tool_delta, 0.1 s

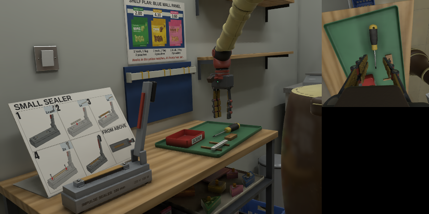R 271 279 1356, 0 100 -1, 67 -1 -74, 50. Camera 380, -1 17 99, 100 5 0

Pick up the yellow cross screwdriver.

R522499510
